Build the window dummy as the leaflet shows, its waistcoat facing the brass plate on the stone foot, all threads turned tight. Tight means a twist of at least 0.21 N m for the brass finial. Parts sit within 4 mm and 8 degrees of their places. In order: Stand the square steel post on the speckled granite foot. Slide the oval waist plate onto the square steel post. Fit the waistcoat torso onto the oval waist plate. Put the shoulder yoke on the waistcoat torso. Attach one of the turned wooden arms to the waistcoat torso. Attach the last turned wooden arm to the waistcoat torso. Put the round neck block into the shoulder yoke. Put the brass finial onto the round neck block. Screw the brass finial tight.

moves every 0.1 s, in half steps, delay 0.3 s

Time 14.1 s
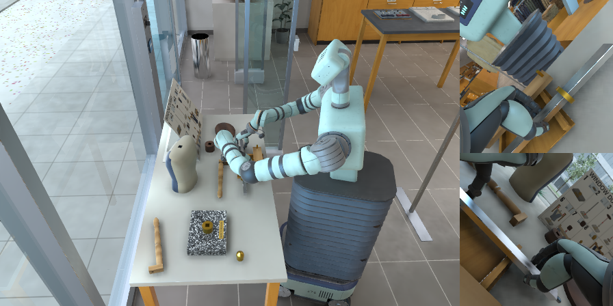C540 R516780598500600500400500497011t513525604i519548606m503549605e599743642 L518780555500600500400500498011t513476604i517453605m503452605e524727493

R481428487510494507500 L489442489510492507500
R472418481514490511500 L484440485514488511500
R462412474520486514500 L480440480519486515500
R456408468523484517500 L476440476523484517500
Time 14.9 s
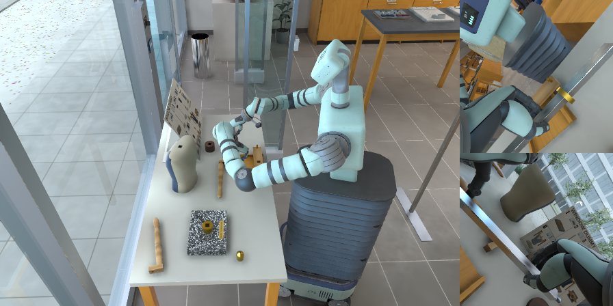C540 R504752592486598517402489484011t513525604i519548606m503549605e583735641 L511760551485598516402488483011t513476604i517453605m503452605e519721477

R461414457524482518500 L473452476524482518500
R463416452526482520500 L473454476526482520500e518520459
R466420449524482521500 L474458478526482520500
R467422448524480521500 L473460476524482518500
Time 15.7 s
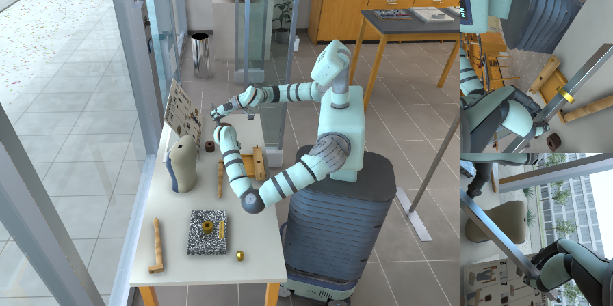C540 R485715574452577542417475451011t513525604i519548606m503549605e558717628 L498740542452578541417475451011t513476604i517453605m503452605e524726455

R480444444524480521500e476454471 L474472478526482520500
R482448441524480521500e478454471 L473474479526482520500t499485495i500511495
R485452441526482520500 L473478482524480521500
R487458442524482518500 L474480483524480521500
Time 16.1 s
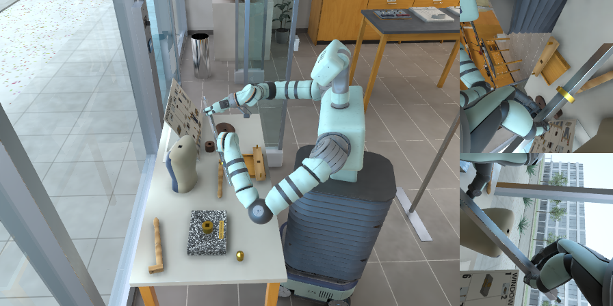C540 R478701562436560547428474435011t513525604i519548606m503549605e550707620 L490734537436561547428474435011t513476604i517453605m503452605e531731448

R487464442523480520500 L474480480526482520500
R489468442524480521500 L474482480526482520500
R492472442526480520500 L473486482524480521500
R494478441524480518500 L473488482524480521500e544550529
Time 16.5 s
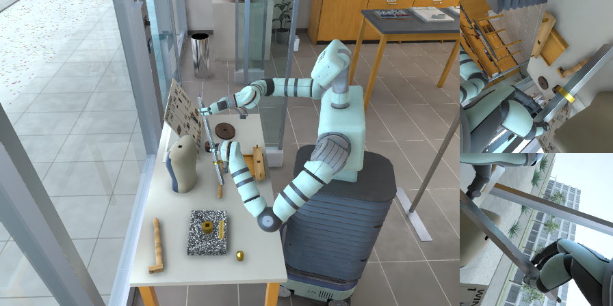C540 R473691548422541547442479422011t513525604i519548606m503549605e545698613 L483729533422541546442478421011t513476604i518453605m503452605e539740446

R495484442524480518500 L473492482524482521500
R497488446524480518500 L472494483526482520500
R498492451521482518500e496478479 L474494486523482517500
R500496458519486515500 L480496486519484515500
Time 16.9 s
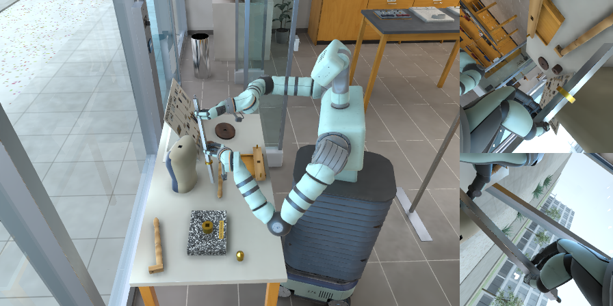C540 R470685535411520541456488411011t513525604i519548606m503549605e543692606 L476727528411521540457487411011t513476604i518453605m503452605e548750449

R503498472514490511500t503516495i498488495m501494497 L487496490513490513500
R504498482509492506500 L493496496509492508500
R503498494503496503500 L499494499
R503498500
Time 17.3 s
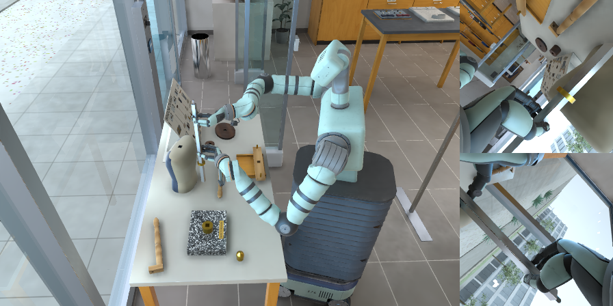C540 R469683524405503532468498405011t513525604i519548606m503549605e542687601 L470726524405504531468497405011t513476604i518453605m503452605e556757455

L503496503
R504498501500500500500
B500500501
L504494501 B499503510
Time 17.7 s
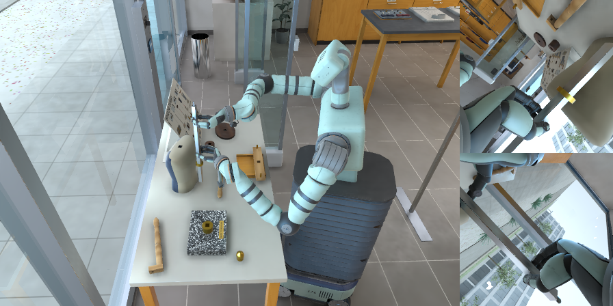C540 R469683522404500529471500404011t513525604i518548605m504549605e542687600 L469726523404501529471499404011t513476604i518453605m503452605e558758456

R503496503 B497509526
B495515543
B494519555
B493521561
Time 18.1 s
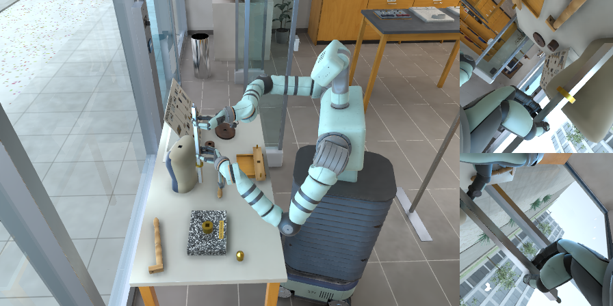C540 R469683519404500527473499404011t513525604i518548605m504549605e541687598 L469726520404501527473499404011t513476604i518453605m503452605e559759455

B493521561
B494519555
B495515543
B497509526
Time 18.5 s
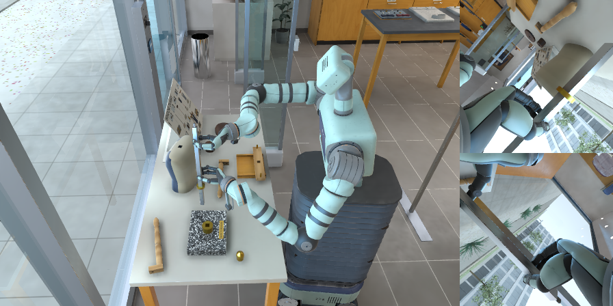C540 R474684483401500511489500401011t513525604i518548605m504549605e532687577 L474726484401501510490499401011t513476604i518453605m503452605e572759438

hold
hold
hold
hold
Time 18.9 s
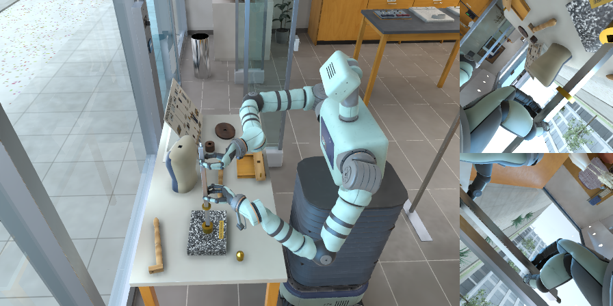C540 R480683461400500500500500400011t513525604i518548605m504549605e526687558 L481726462400501499501499400011t513476604i518453605m503452605e585759426

hold
hold
hold
hold
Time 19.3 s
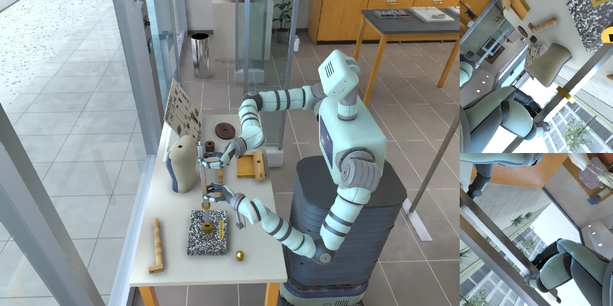C540 R480683462400501500500500400011t513525604i518548605m504549605e526687558 L480726464400501500500499400011t513476604i518453605m503452605e585759426

R502500510500498500500 L500500508500498500500
R503506511 L500504511
R503508511499496501500 L500506511499496501500
R502508510i499489496m500496498 L500506511
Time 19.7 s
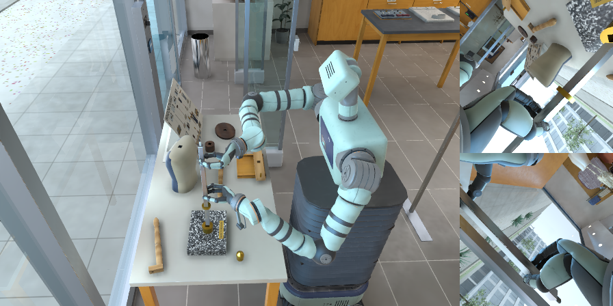C540 R480683462400500500500500400011t513525604i518548605m504549605e527687558 L480726463400501499501499400011t513476604i518453605m503452605e585759426

R501502507501498501500
R501498504
Lt498485495i499510496m501506497
hold
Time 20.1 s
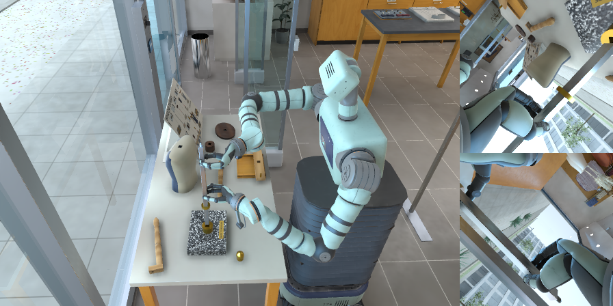C540 R480686464400500498502500400011t513525604i518548606m504549605e526688561 L479728466400500497503499400011t513476604i518453605m503452605e586760429

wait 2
L501494504
hold
L501494504
hold
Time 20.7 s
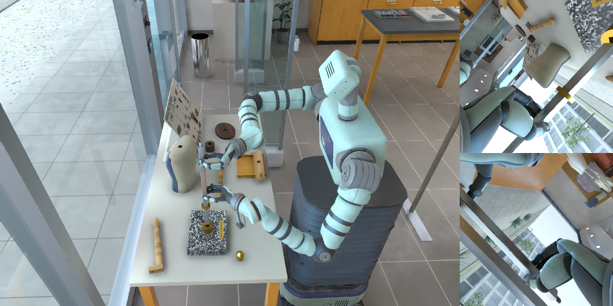C540 R480686464400500497503500400011t513525604i518548606m504549605e526688561 L479728466400500497503499400011t513476604i517453605m504453605e585760429

L503494503
hold
R503498503 L504496501500498500500
R504500504 L504498501
R504504504497498500500 L504502501
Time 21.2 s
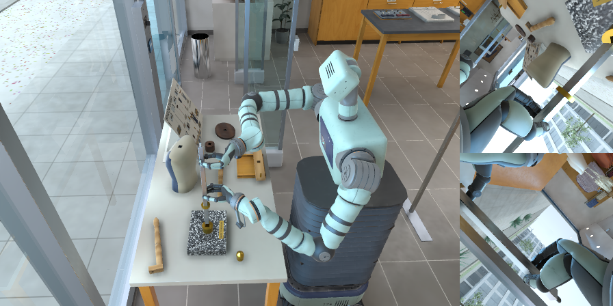C540 R480686464400500497503500400011t513525604i518548606m504549605e526688561 L479728466400500497503499400011t513476604i517453605m504453605e585760429

R503508503 L504506501499500501500
R504510501 L501508501
R504510501 L501508501
R503508503 L503506503
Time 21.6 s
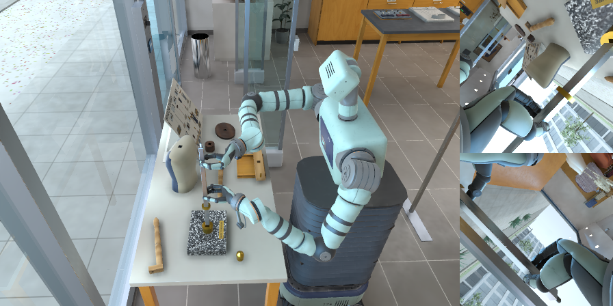C540 R480687464400500496504499400011t513525604i518548606m504549605e526689561 L480729466400500496504499400011t513476604i517453605m504453605e586760429

R503504503 L503502503
R503502503 L503498503
hold
hold
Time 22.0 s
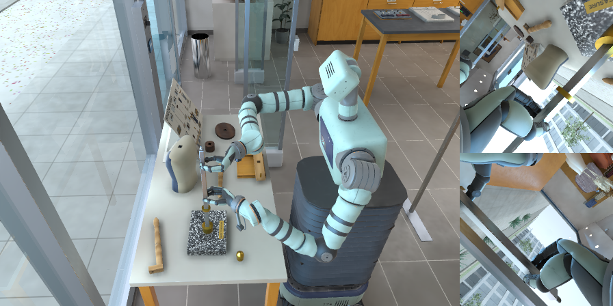C540 R480689464400500496504499400011t513525604i518548606m504549605e526691561 L480732465400500496504499400011t513476604i517453605m504453605e587761429

hold
R503506503 L503504503
R503516503 L503514503
R501530501 L501528501e510506507
R501538501 L501536501
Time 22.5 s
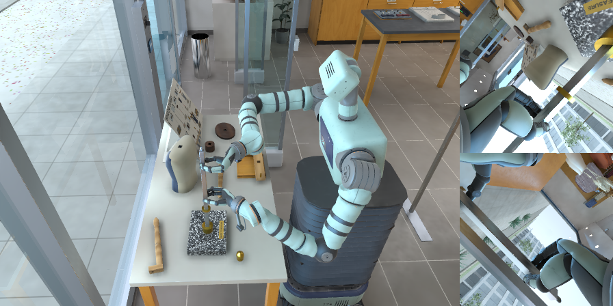C540 R480690464400500496504499400011t513525604i518548606m504549605e526692561 L480732465400500496504499400011t513476604i517453605m504453604e588761429

R501536504 L503532503
R503528503 L503526503
R503518503 L503516503
R503508503 L504506501
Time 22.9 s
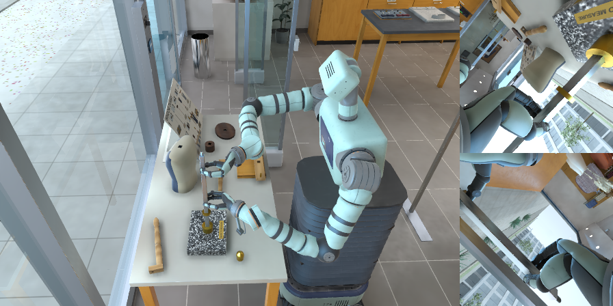C540 R480696464400500496504499400011t513525604i518548606m504549605e526696561 L479739465400500496504499400011t513476604i517453605m504453604e590762430

R503502503
Rt502513496i499491497m500496498 L501498501t499488497i500507498m500504499
Rt501504499i500497499m500499499 Lt500496499i500502499m500501499
Rt500499500i500501500m500501500 Lt500501500i500499500m500499500
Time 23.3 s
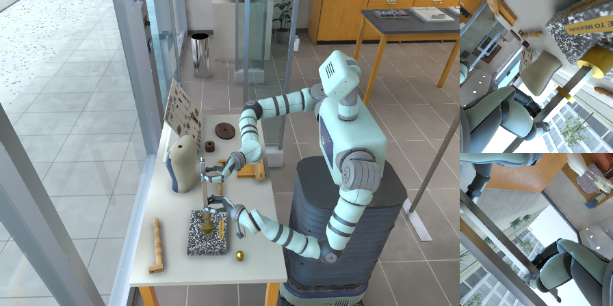C540 R480701464400500496504499400011t513525604i518548606m504549605e527700562 L480744466400500497503499400011t513476604i517453605m504453604e592762429

Rt500499500i500501500m500501500 Lt500501500i500499500m500499500
R501498501t501498500i500502500m500502500 Lt500502500i500498500m500498500
Rt501498500i500502500m500503500 Lt500502500i500498500m500498500
R503496503500502500500t501495500i500507499m500507500 Lt500505500i500493500m500493500
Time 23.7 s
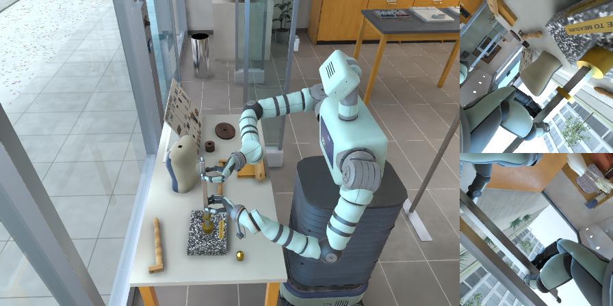C540 R480701464400500496504499400013t513524604i518549606m504550605e527700562 L480744465400500497503499400013t513477604i517452605m504452605e592762429

Rt500492500i500511499m500510500 Lt500507500i500489500m500489500
Rt500495500 Lt500505500i500490500
Lt500501500m499493500
hold
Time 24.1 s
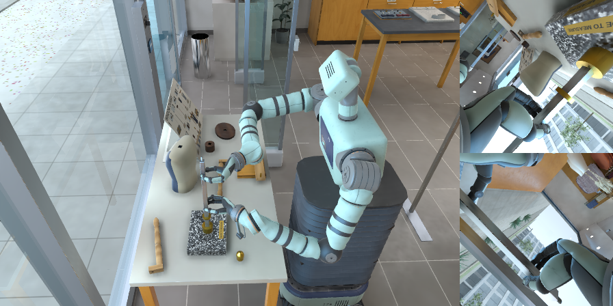C540 R480702464400500497503499400019t513521604i518552606m504553605e527700561 L479744465400500496504498400018t512480604i517449605m504449605e592762429

hold
hold
Rt500501500 Li501499500
hold
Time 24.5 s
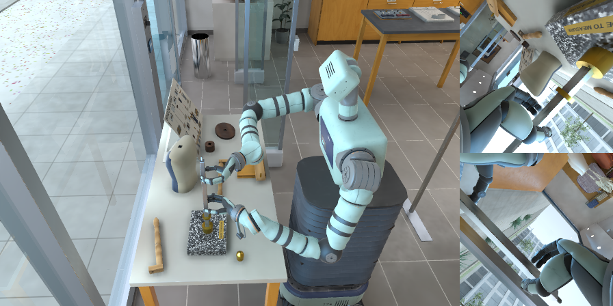C540 R480702464400500497503499400033t513516604i518562605m504561605e527700561 L480744465400500496504498400032t512483604i517439605m503439605e592762429

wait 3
R503496506
Re499492504
hold
hold
R510496501 L511496503
R520496503 L523496503
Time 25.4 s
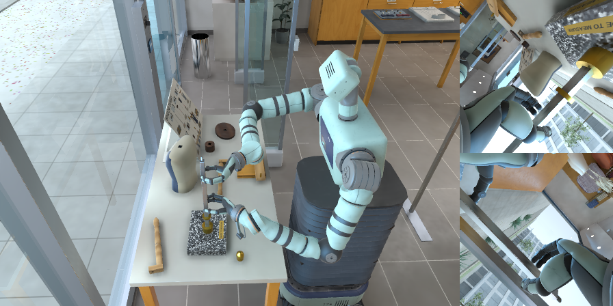C540 R480702464400500497503499400032t513517604i518562605m504562605e527699562 L480744465400500496504498400032t512483604i518438605m503438605e592762429

R537496505 L538498504
R548500511499498499500t500497500i500503500m500503500 L554500505500502500500e542508500
R548510525496498496500t500491500i500509500m500509500 L567510506500508500500e556504488
R541520541493496496500t500489500i500510500m500511500 L575520509499512501500
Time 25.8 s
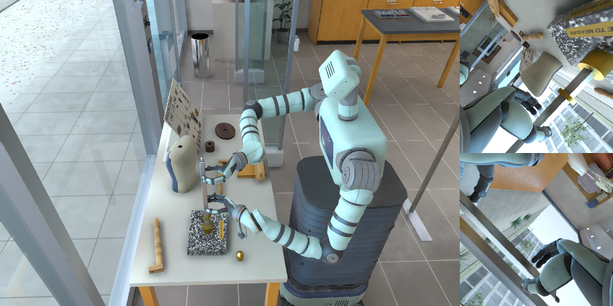C540 R482702464400500497503499400032t513517604i518562605m504562605e527700562 L482744466400500496504499400032t512483604i518438605m503438605e594762429

R530536560490494493500 L582526505499516501500
R518548576487494487500 L588530496500520503500e574480450
R511552586486492486500e519536597 L592522481500520503500e580478458
R507554590484492487500e527534604 L590510465500516503500
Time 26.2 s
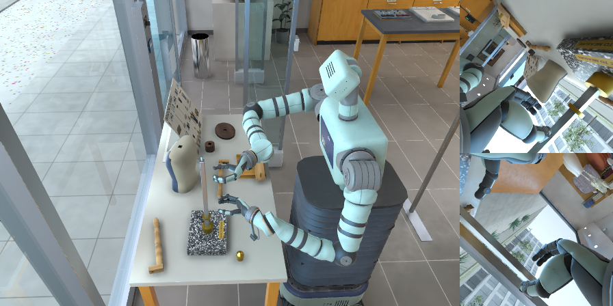C540 R491704469400502495505496400045t513511605i518569605m504568605e527705567 L495747467400500501499498400032t512483604i518438605m503438605e607763426

R505554595484496487500e539536603 L587500454499512501500
R505554598483498486500e549536601 L586490444499508501500
R504550596481498487500e556532597 L580482438
R504548596481500487500e562528591 L574480436501498501500e578472509
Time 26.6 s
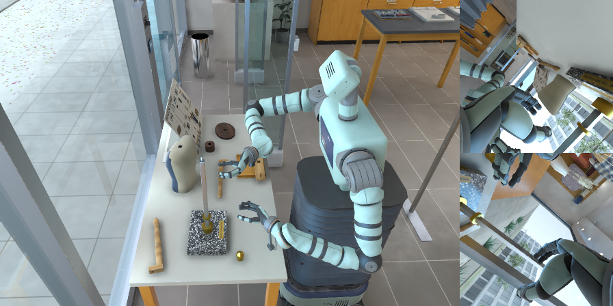C540 R494716486401510489510485402053t513506604i518572605m504573605e532713587 L515752463401499514486498401032t512483604i518438605m503438605e625758417

R504546596483502486500 L570476431501494501500e575480529
R502546598481504485500 L570474429500492500500e568484542
R501542596481506485500 L567472429500488500500e561486549
R501540596483508486500 L566474430500484500500e557484547
